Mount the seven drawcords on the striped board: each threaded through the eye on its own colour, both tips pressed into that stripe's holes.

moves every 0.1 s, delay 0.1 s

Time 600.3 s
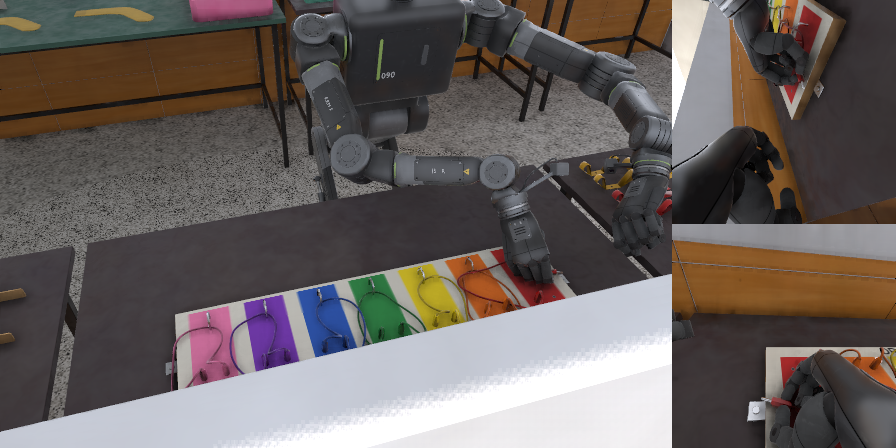C540 R602682422550587494488500401000t518535605i519556607m506543572r490540564l479539557e510655485 L642666420533571437589500546013t518473606i518434608m506456574r490460566l479460559e657633536

Rm500500497
Rt500506498m500500497r500500497
Rt500504499i501496498m500500497r500500497l500500498
Rt499502499i500498498m500500497l500500498
Rt500502499m500501498r500501499l500501499
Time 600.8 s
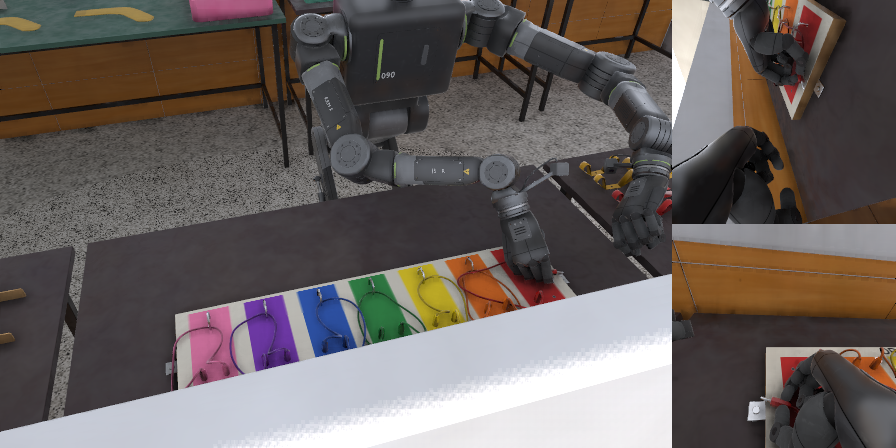C540 R602682422550587494488500401000t518535606i519555608m506544567r490540559l479540554e510655485 L642665420533571437589500546013t518473606i518434608m506456574r490460566l479460559e657633536

hold
R499498501r499502500
R499497500e500495497
R499496500t500503499i500497499m500500501e499492495
R499495500e499492495
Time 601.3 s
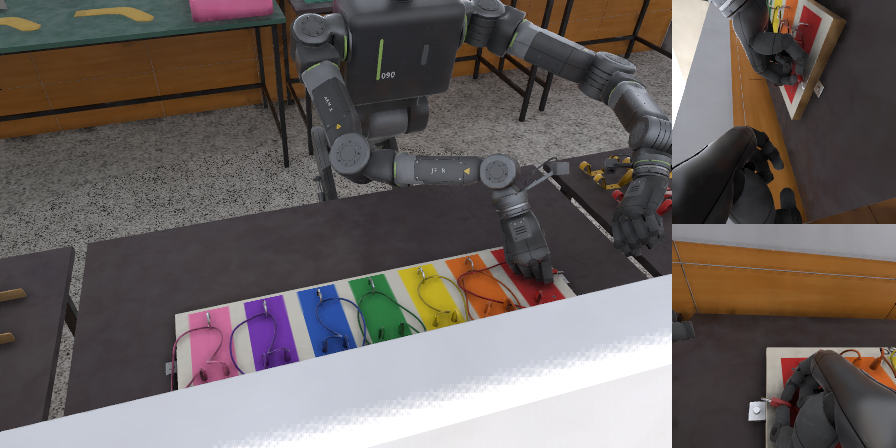C540 R602681422550587493488500401000t518535606i519556608m506544565r490542559l479541553e510655485 L642665420533571437589500546013t518473606i518434608m506456574r490460566l479460559e657633536

R499493501500500500500i501496499e500493496
R499489501499499501500
R499486501497497504500t501504499i501496498m500500499r500500499
R499486501495493508500l500500499
R500486500492490511500i500496498
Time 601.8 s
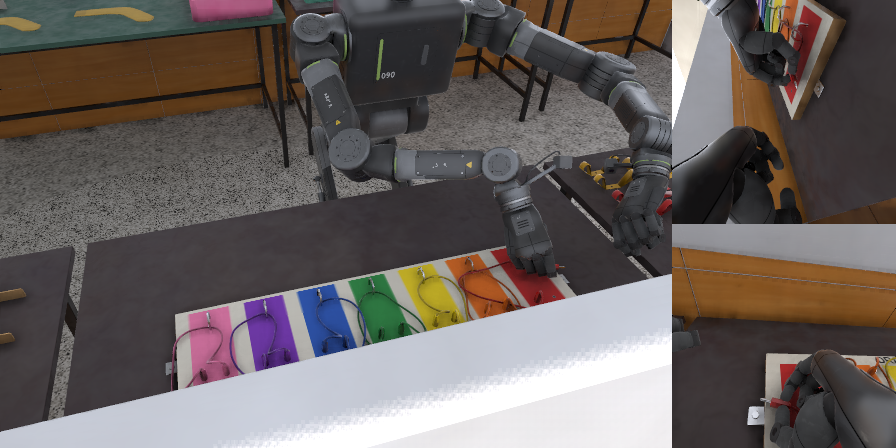C540 R602678422547588492490497401000t518535606i519555608m506544566r490542559l479541553e510651482 L642665420533571437589500546013t518473606i518434608m506456574r490460566l479460559e657633536

R499488500491489513500t500505498m500500499r500501499
R499489499490489513500
R500489498490489513500
R501490496490488513500e503481493
R502491495490488514500e503476492
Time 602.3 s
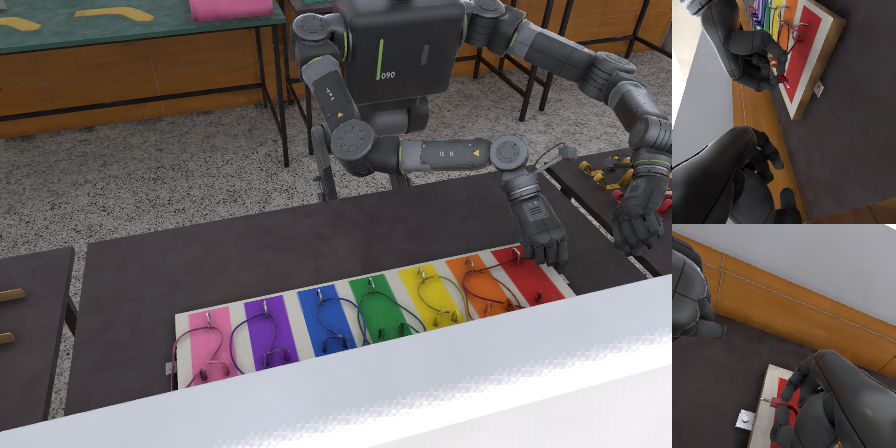C540 R602672421526595483515479403000t518535606i519555608m506544565r490542558l478541552e511643479 L642666420533571437589500546013t518473606i518434608m506456574r490460566l479460559e657633536

R501492494490488514500e504478494
R502493494491489513500e505479496
R502493493490488513500e506476495
R502494493490488513500e507474495
R502494492490488514500e508480499
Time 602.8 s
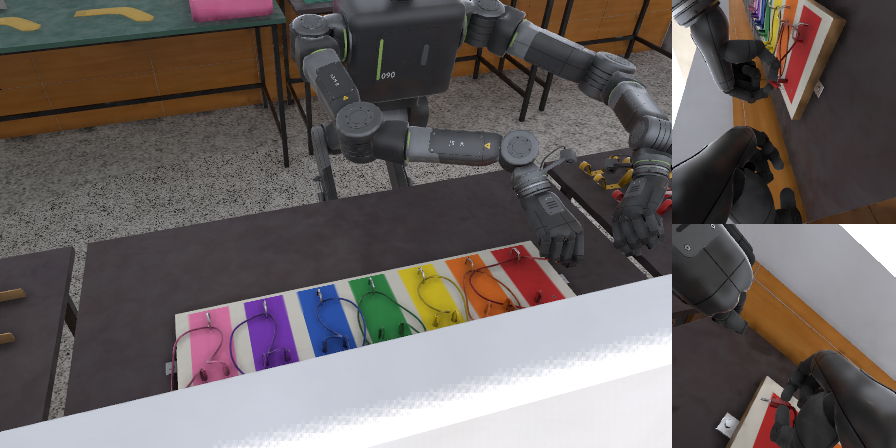C540 R603670417510595472537470412000t518535606i519555608m506544565r490542558l478541552e512634477 L642666420533571437589500546013t518473606i518434608m506456574r490460566l479460559e657633536

R503494493490489513500e510487501
R503495493490489513500
R502495493490488513500i501495497m500500499r500500499l500501499
R502494492490488514500
R502494493490488514500
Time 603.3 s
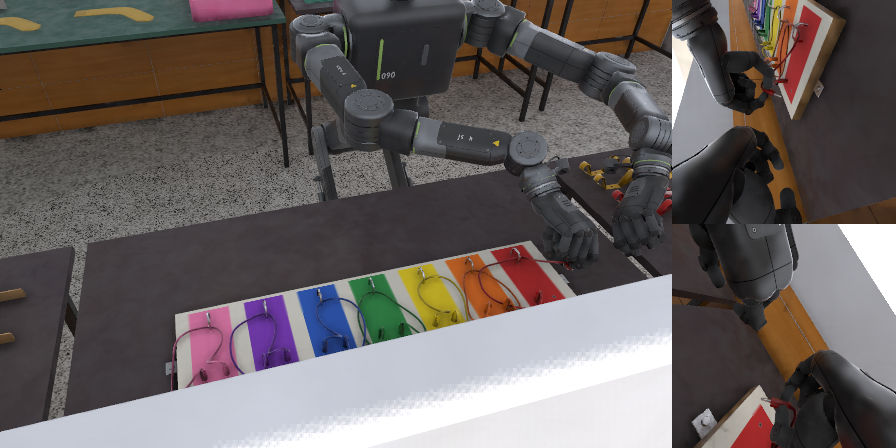C540 R604667412495589456561468428000t518535606i519555608m506544564r490542557l478541552e515627477 L642666420533571437589500546013t518473606i518434608m506456574r490460566l479460559e657633536

R502495494490489513500m500501499r500501499
R501497494490489513500i501494497
R500498494490488513500
R499499495490488513500t500506497
R497500496490488513500
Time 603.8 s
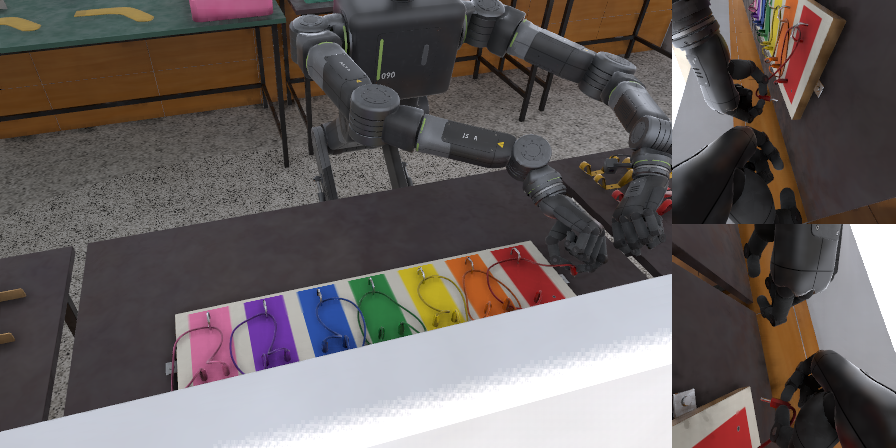C540 R605666407486576437583474450000t518535607i519555608m506545563r490543556l478542551e518624478 L642665420533571437589500546013t518473606i518434608m506456574r490460566l479460559e657633536

R496502498490489514500e497506500
R494504499490489514500t500505498i501495497e494510499
R492507500491488514500t500503499i501496498m500499501r500499501e491511498
R490508500491488513500m500499502l501499501e489510497
R490509502491489513500m500499503r500499502l501499502e489510498
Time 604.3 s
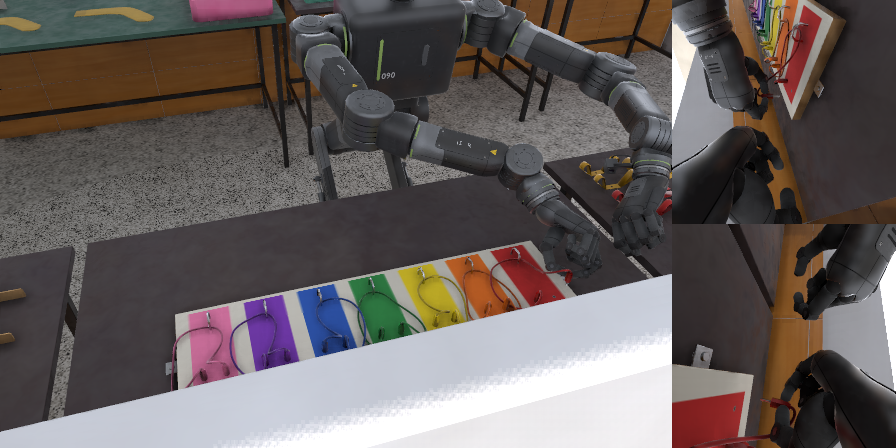C540 R603668406483562423595488470000t517535607i519555609m506545564r490543557l478542551e515627477 L642665420533571437589500546013t518473606i518434608m506456574r490460566l479460559e657633536

R491511502491490511500
R493513501493492509500
R495511500496495505500
R498505501t500504498
hold
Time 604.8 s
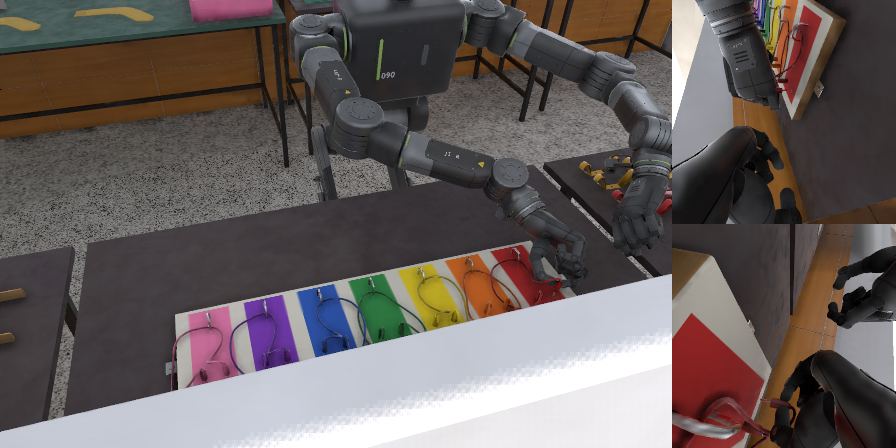C540 R600673405486550414599500484000t517535607i519555609m506544566r490542559l479541553e510631476 L642666420533571437589500546013t518473606i518434608m506456574r490460566l479460559e657633536

hold
hold
R500499502501501497500i501495497m500500499
R502500502502501495500
R501502502502500495500
R500503501
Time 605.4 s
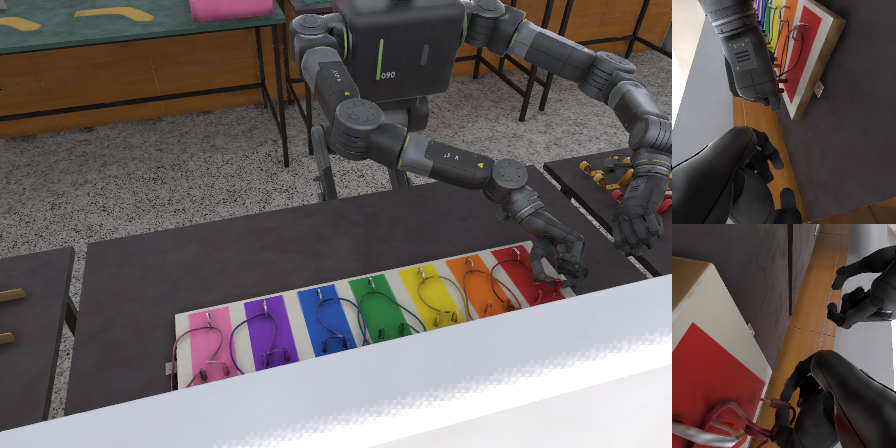C540 R600674406487552415598497483000t517535607i519555608m507544565r490542559l479541553e510632476 L642665420533571437589500546013t518473606i518434608m506456574r490460566l479460559e657633536

R499504501500500498500
R499504501
R499502501
hold
hold
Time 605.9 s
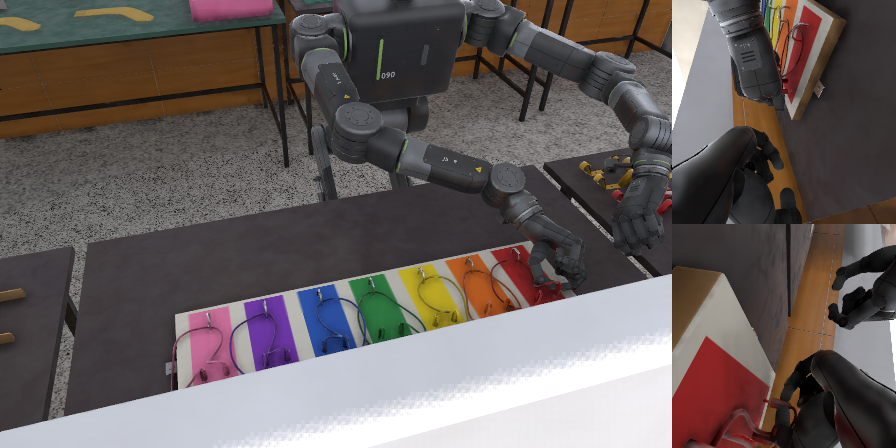C540 R601676406489553416598494483000t517535607i519555608m507544565r490542559l479541553e510634476 L642665420533571437589500546013t518473606i518434608m506456574r490460566l479460559e657633536

R498502501501500500500t501506497i501494497
R498505501502500500500t501510495i501491494
R497506501503500500500t502514492i502486491r500500499l500500499
R497506500t503518490i504483489m500501499r500501498
R497507500502500499500t503519489i504481487m500501498l500501498
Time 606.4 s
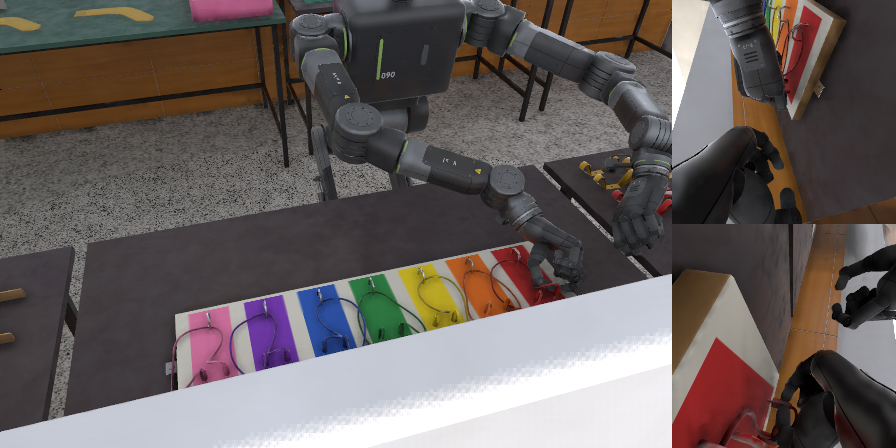C540 R601677406489555417598494483000t517535606i519555608m507544565r490542558l479541553e510634476 L642665420533571437589500546013t518473606i518434608m506456574r490460566l479460559e657633536

R497508501503500499500t504521487i505480484
Ri505479484
Rr500500499
hold
hold
R498501501
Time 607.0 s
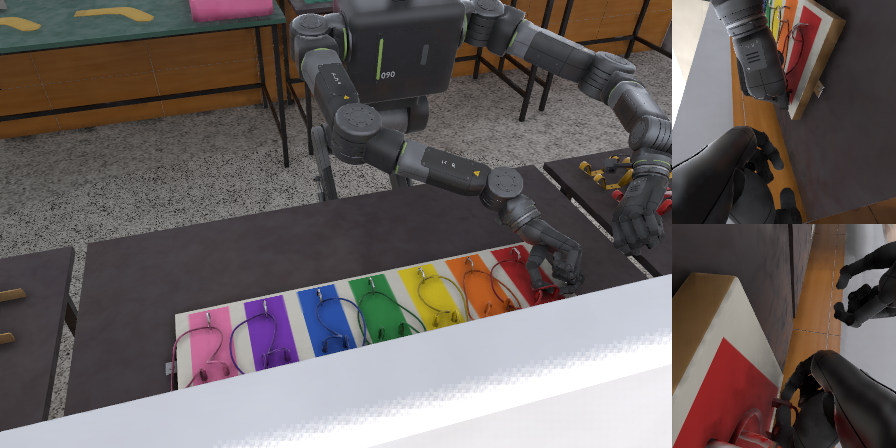C540 R600679406490557419598494483000t516536606i518556609m507545563r490543556l478542551e510634476 L642666420533571437589500546013t518473606i518434608m506456574r490460566l479460559e657633536

R499499501t503516491i504483488
Rt501506497i501494496
Rt500499500i500501500
hold
Rt500497500i500502500
Rt500497500i500503500
Rt500494501i499507500m500500502r500499502l500499501
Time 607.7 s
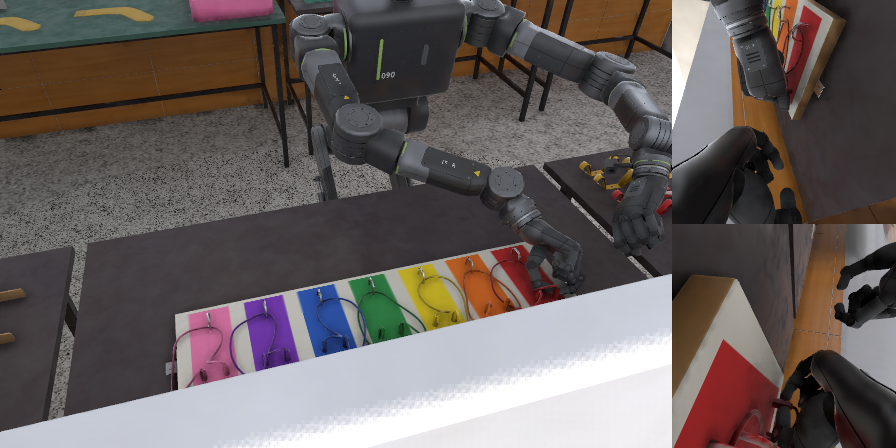C540 R600679406489557419598494483004t516533606i518558609m507545563r490543556l478542551e510634476 L642665420533571437589500546013t518473606i518434608m506456574r490460566l479460559e657633536

Rt501494500i499508499m500499505r500497503
Rt501497500m500498507r500498506l500498505
Ri500502499m500499507r500499504l500499503
R499497503m500500506r500500503l501499505
R500491511r500500502l501499504
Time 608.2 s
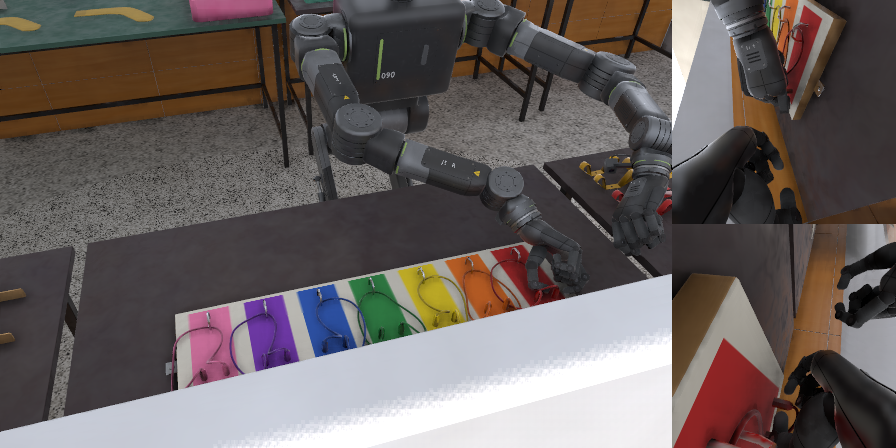C540 R600679406489557419598494483011t517528606i518565608m507543571r490540561l478540555e509634476 L642665420533571437589500546013t518473606i518434608m506456574r490460566l479460559e657633536

R501482519r500500502l501499504 L498498502
R501467522r500500502l500500502e493482494 L497490512
R497456521501500500500r500500502l500500501e490474492 L496482524
R486454524504500499500r500500502e479472491 L495474535e520486527
R474461529507500499500m500500501 L494471540
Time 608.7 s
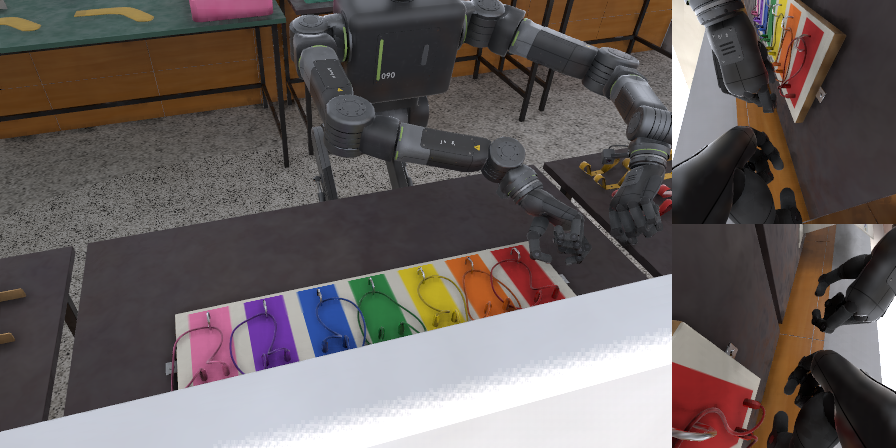C540 R599663417490559420598494483011t517528606i518565608m507544574r490540565l479539559e503625473 L641660428533570437589500547013t518473606i518434608m506456574r490460566l479460559e662630543

R465467533510500498500 L493468542
R461472534511500498500 L493469542
R460475533511500498500 L494470541
R462475532511499499500e461483499 L495471539
R468479528509499499500e469485501 L495476533
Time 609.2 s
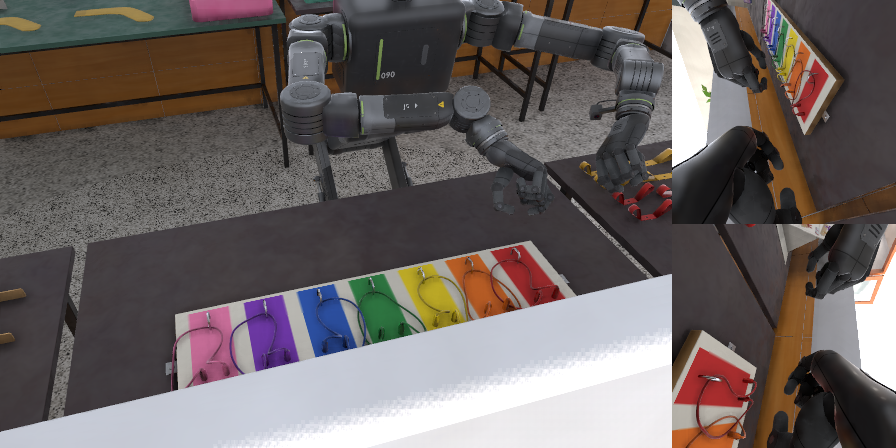C540 R583651432492570429598493483011t517528606i518565608m507544574r490540566l479539559e486619470 L638647446533570437588500547013t518473606i518434608m506456574r490460566l479460559e669624556

R475483522507500499500e476488502 L496481525
R485491513 L497489514
hold
hold
R500499500501500500500
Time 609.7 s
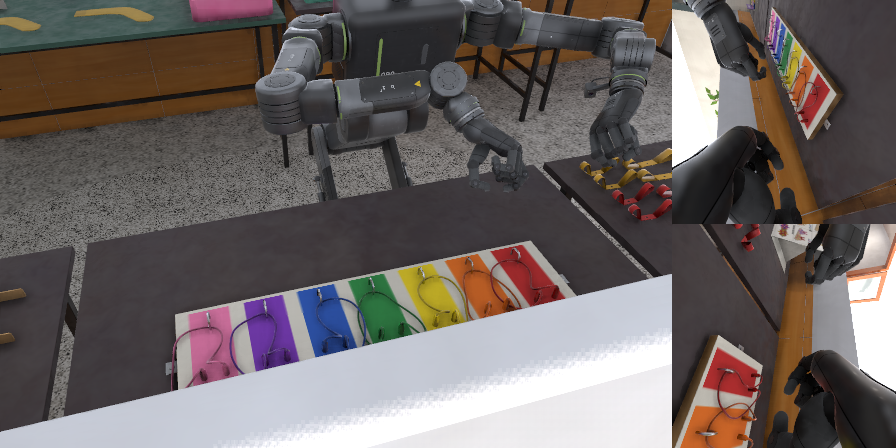C540 R574645439493576435598494483011t517528606i518565608m507544574r490540566l479539559e475614470 L637641455533571437588500547013t518473606i518434608m506456574r490460566l479460559e671621564

R499498501
hold
hold
L499498501
hold
